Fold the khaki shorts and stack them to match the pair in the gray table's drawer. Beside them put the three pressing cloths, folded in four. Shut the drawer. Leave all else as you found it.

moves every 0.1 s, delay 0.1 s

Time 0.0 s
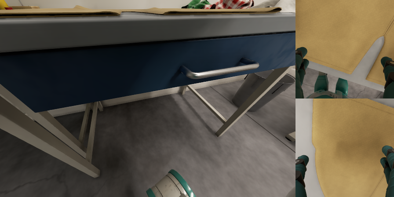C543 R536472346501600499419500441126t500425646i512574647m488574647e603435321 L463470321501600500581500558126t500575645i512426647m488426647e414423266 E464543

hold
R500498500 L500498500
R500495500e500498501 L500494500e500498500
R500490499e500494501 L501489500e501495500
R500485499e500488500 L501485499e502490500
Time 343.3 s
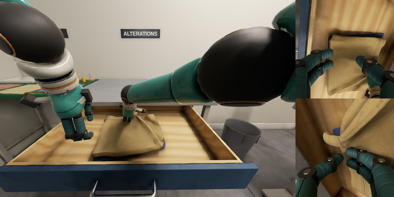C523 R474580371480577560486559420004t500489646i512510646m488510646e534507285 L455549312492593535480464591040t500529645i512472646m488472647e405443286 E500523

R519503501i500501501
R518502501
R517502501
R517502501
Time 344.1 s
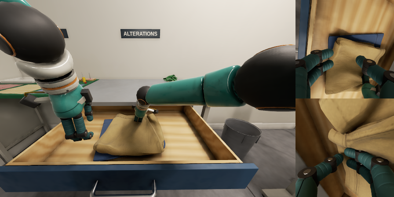C523 R489581372480577560486559420003t500489646i512507646m488510646e552510288 L455549312492593535480464591040t500529645i512472646m488472647e405443286 E500523

R519504499i500506502
R520505498i500507502
R520506499
R521506499i500509503
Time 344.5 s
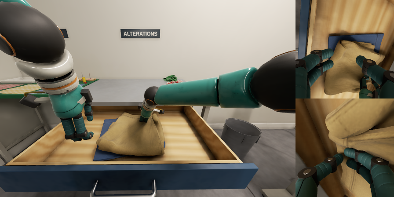C523 R495581372479577560486559420002t500489646i512506645m488510646e559511288 L455549312492593535480464591040t500529645i512472646m488472647e405443286 E500523

R521506498
R522506498i500511504
R522507498m500500501
R522507498i500512504
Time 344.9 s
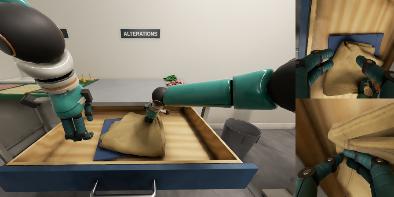C523 R503581371479577560486559420002t500489646i512506645m488510646e567511287 L455549312492593535480464591040t500529645i512472646m488472647e405443286 E500523

R523507498i500513504
R524507498i500514504
R526505496i500515505
R528502494i500516505m500501500
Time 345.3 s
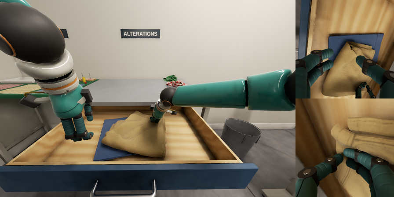C523 R511581371479577561486559420002t500489646i512506645m488509647e575511286 L455549312492593535480464591040t500529645i512472646m488472647e405443286 E500523

R525495491i500516505
R519486489500500500500
R514477487500500499500
R512473485500500498500i500502500
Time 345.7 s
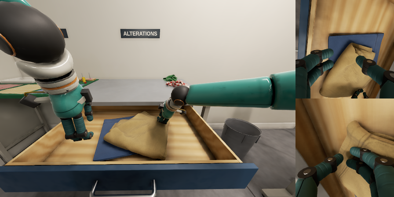C523 R520577366480577560486559420009t500489646i512520650m488510647e587508284 L455549312492593535480464591040t500529645i512472646m488472647e405443286 E500523

R512467484499500494500i500492498
R514461483498500489500i500489497
R515456482497499486500i500490497e513467510
R515457481496499485500
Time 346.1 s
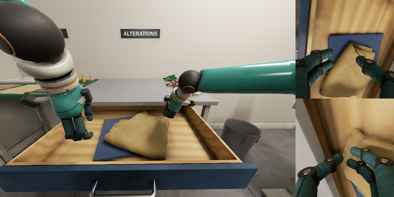C523 R526561359489580559493559419006t500489646i512514648m488510647e595498286 L455549312492593535480464591040t500529645i512472646m488472647e405443286 E500523

R510470487497500489500
R503488495
hold
hold
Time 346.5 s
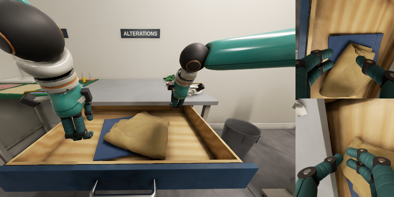C523 R530551354499582557500557418004t500489646i512511647m488510647e596492287 L455549312492593535480464591040t500529645i512472646m488472647e405443286 E500523

R500500500
hold
R500501500500503501500t500493500i500506500m500506500 L501502502499502500500t500507500i500493500m500494500
R499503500500509503500t500485500i500514500m500515500 L503505507498506500500t500515500i500485500m500485500
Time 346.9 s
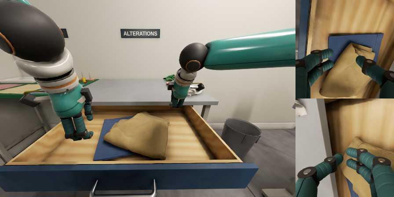C523 R530551354500582557497557418010t500486646i512513647m488513647e596492287 L456549312493594534482465592046t500532646i512469646m488469647e405443286 E500523

R498505500500514506500t500478500i500522500m500522500 L504508511497510500500t500516500i500484500m500484500
R498505500500516507500t500479500i500522500m500522500 L505509512496511500500e500507502
R498505500500516507500 L505509511496511501500e500509503
R498505500500516507500 L505508512497511501500e501506503
